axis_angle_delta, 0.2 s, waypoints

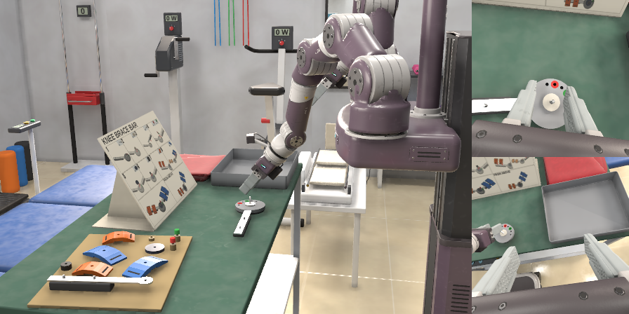R 250 -443 315, 64 0 -77, 0 -100 0, 94. L 421 -206 79, 62 -11 -78, -16 -99 1, 41. Base. Camera 89 1379 614, 22 -94 -26, -98 -22 -2

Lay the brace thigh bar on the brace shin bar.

right position: 0.0 0.0 0.0; rotation: -0.62 0.67 -0.39 0.1
left position: 1.3 4.5 2.3; rotation: 0.38 0.85 -0.35 0.6
base: 0.0 0.0 0.0
